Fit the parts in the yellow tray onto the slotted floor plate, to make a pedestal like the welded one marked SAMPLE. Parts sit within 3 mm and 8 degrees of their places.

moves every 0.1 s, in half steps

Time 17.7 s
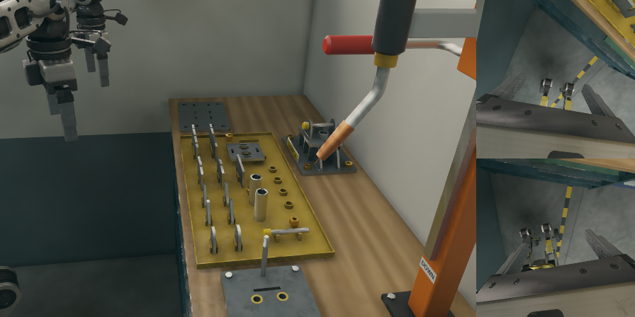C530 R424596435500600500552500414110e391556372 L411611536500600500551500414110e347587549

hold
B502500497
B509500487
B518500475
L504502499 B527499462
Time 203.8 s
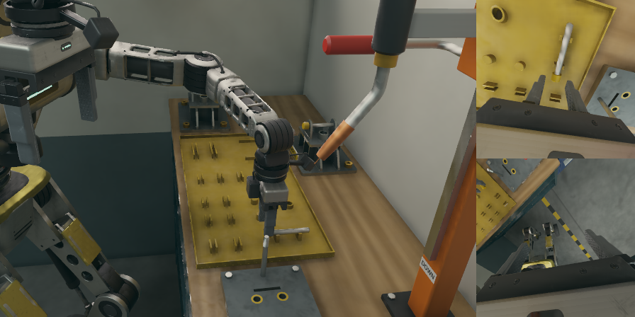C530 R448569373500600500473500404110e380530354 L520655441500600500517500401039e483593502

L500532500
L500522500e499504496
L500510500
hold
hold
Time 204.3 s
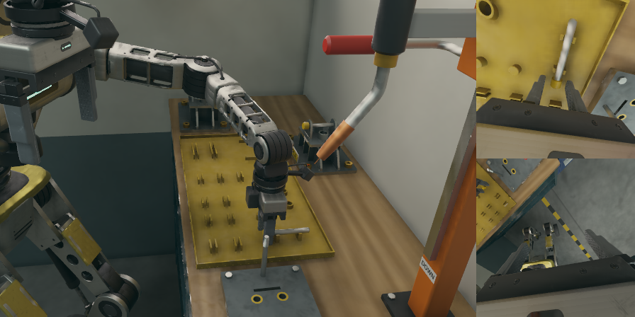C530 R448569373500600500473500404110e380530353 L520661441500600500517500401039e482595501

L500500500500500500460
hold
hold
hold
L500490500
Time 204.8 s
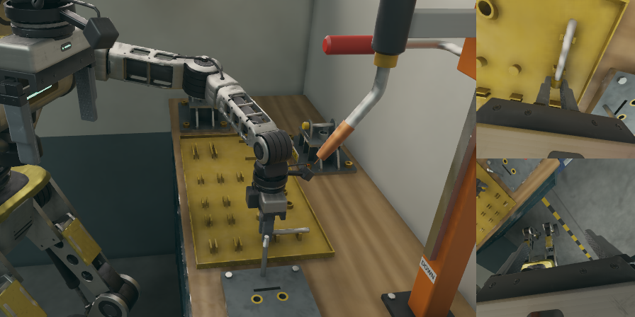C530 R448569373500600500473500404110e380530353 L520661441500600500517500401019e482595501

L500472500
L499442504
L494412515
L487396538
L477392570e497444585
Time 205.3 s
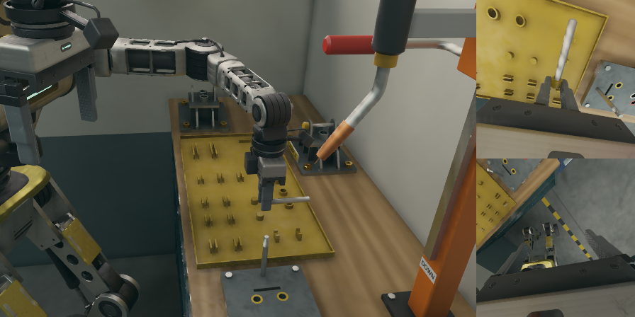C530 R448569373500600500473500404110e380530353 L518641447501600500517500401019e483587508

L466410597e489448606
L456438616
L452466627500502502500
L450488629
L448498630
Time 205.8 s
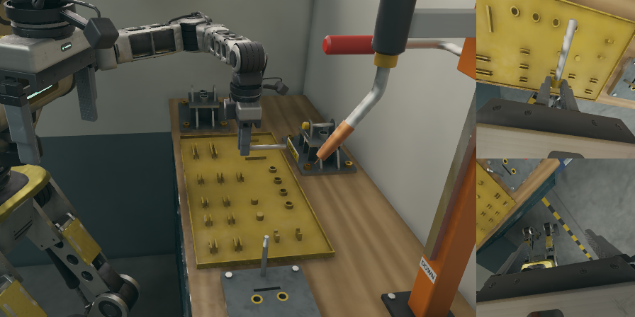C530 R448569373500600500473500404110e380530353 L506629479501600500516499401019e475580541

L446500628
L446500628
L444502626
L441502624
L439502623502502502500
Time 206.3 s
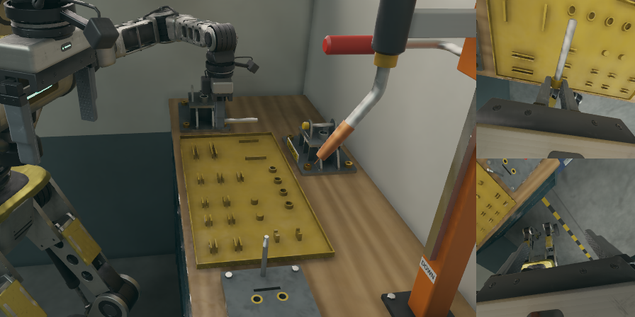C530 R448569373500600500473500404110e380530353 L491629514501600500516500401019e451583570

L435502623
L433500621
L433500619e362520538
L431502620500502500500e362524524
L428502618e366528509
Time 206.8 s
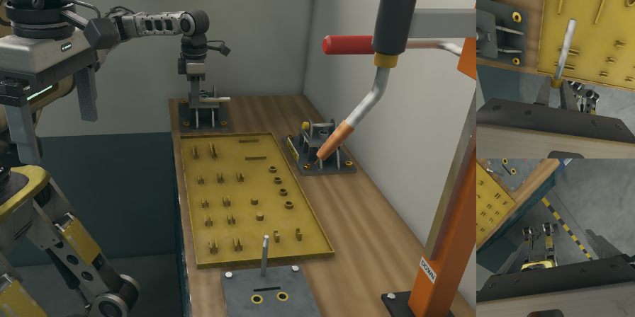C530 R448569373500600500473500404110e380530354 L472629546501600500515500401019e415588583

L426500616e370508496
L424502615e371480486
Re500504500 L422500615e380462475
L424498615e395470469
L424498613502502500500e417490468
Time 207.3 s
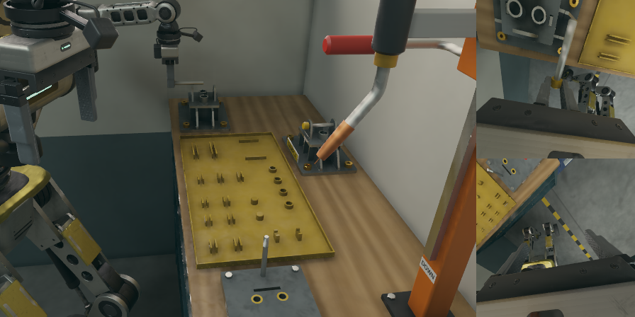C530 R448569373500600500473500404110e380530353 L451629577501600500514500401019e382585578

L432498599
L445500578
L462508551
L481520527
L495536511
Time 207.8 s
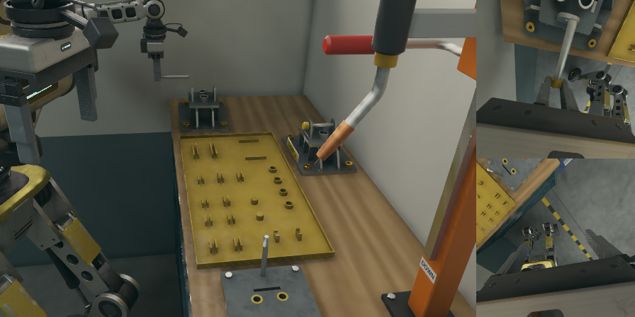C530 R448569373500600500473500404110e380530353 L441632593500600500513500401019e371585573

L498554502
L500556500e496518497
L500542500e498520498
L502522498e500508500
L500508498
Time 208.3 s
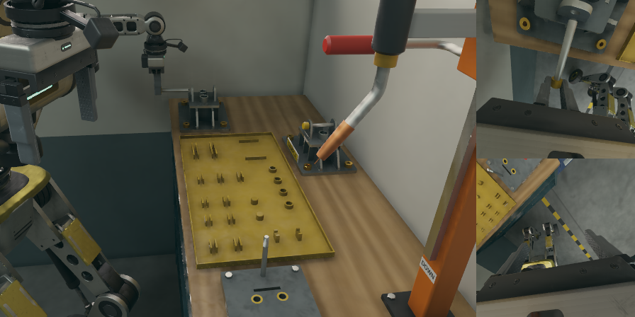C530 R448569373500600500473500404110e380530353 L440643593500600500513500401019e371588573

hold
hold
L504498501
L508498503
L510500503
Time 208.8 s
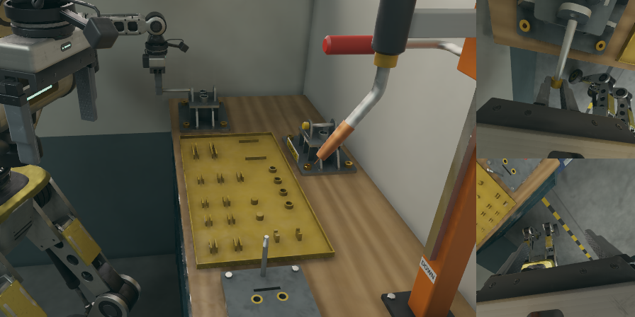C530 R448569373500600500473500404110e380530353 L441643593500600500513500401019e372588573

L510500501
L508500501
L508498501
L508498501
L510500501
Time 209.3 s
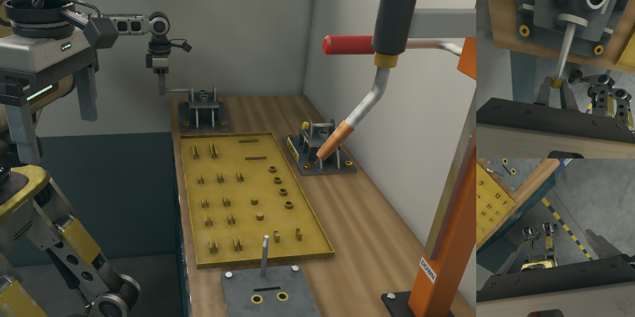C530 R448569373500600500473500404110e380530353 L444643593500600500514500401019e374588575

L510500503
L510500503
L510498501
L510498501
L512500502
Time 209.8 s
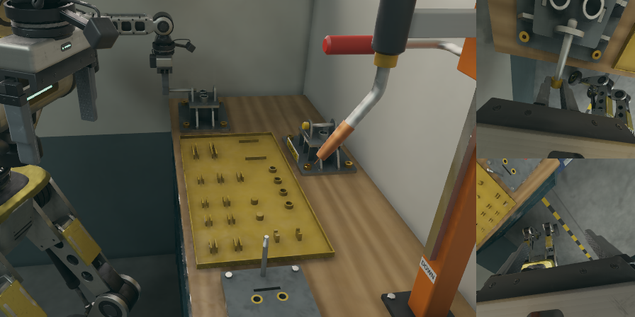C530 R448569373500600500473500404110e380530353 L447643594500600500513500401019e376588576

L512500502
L510500501
L510498501
L512498500
L512500502
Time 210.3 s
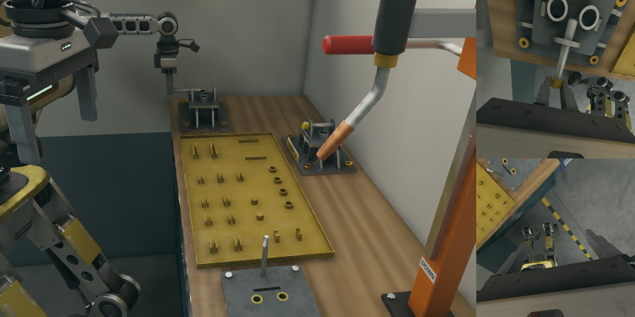C530 R448569373500600500473500404110e380530353 L450643594500600500513500401019e379588577

L510500503
L510500501
L510498501
L510498503
L512500502
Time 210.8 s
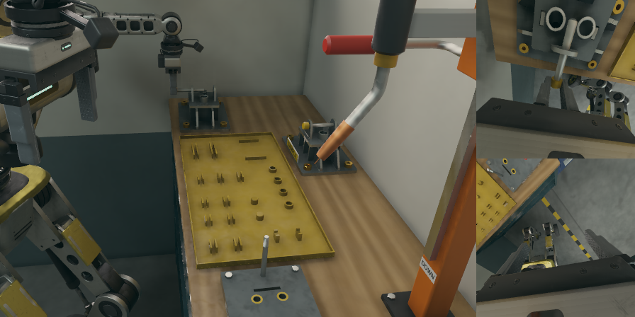C530 R448569373500600500473500404110e380530353 L453643595500600500513500401019e382587578

L512500500
L510500501
L510498503
L510498503
L512500500
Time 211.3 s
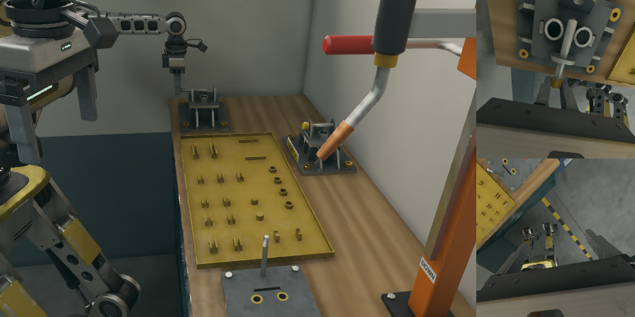C530 R448569373500600500473500404110e380530353 L456643595500600500513500401019e385587580

L512500500e510508503
L510500501
L510500503
L512500502
L512498500
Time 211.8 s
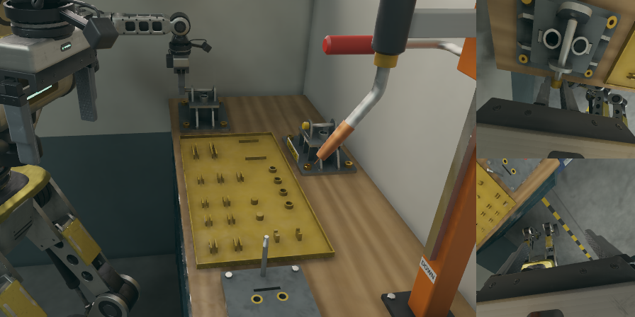C530 R448569373500600500473500404110e380530353 L459643596500600500513500401019e388588580

L510500501
L510500501
L510500503
L512500502
L512498502
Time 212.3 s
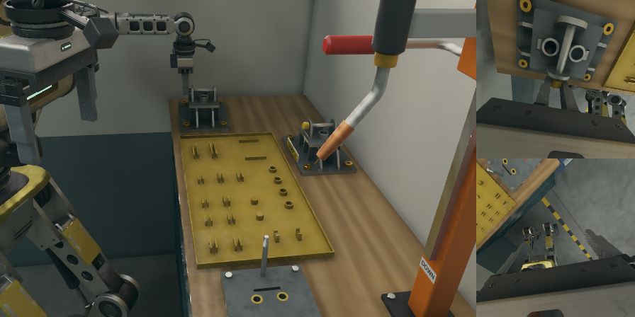C530 R448569373500600500473500404110e380530353 L462643596500600500513500401019e391588581

L510498501
L510498501
L508498501
L502502500
L498502500
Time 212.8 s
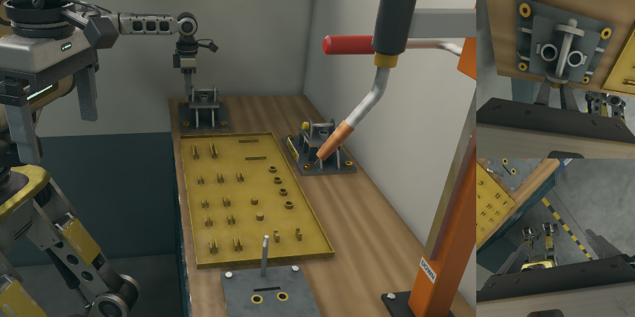C530 R448569373500600500473500404110e380530353 L464643596500600500513500401019e393588582

L496500501
hold
hold
hold
L500500500500500500521
hold
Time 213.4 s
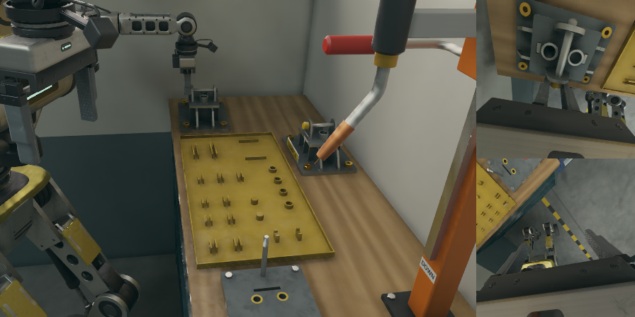C530 R448569373500600500473500404110e380530353 L464643596500600500513500401021e393588582

hold
hold
L500494500
L500484500
L500464500
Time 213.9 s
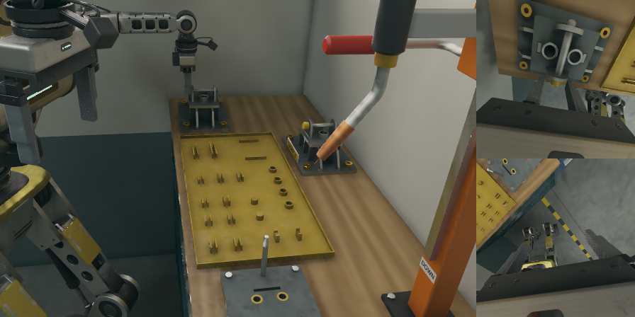C530 R448569373500600500473500404110e380530353 L464640596501600500513500401040e393588582

L500442500
L500428500
L500424500
L500436500e510474501
L500456500e504472499
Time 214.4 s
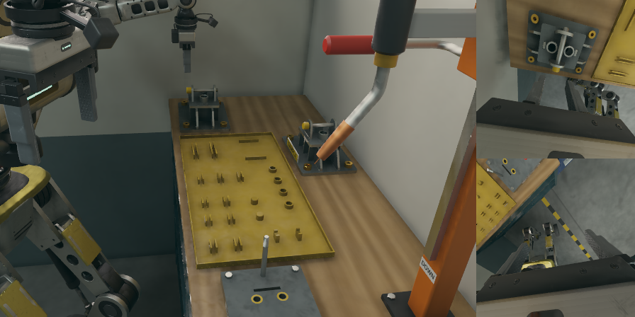C530 R448569373500600500473500404110e380530353 L464622596501600500513500401040e394584582

L500476500
hold
hold
hold
hold
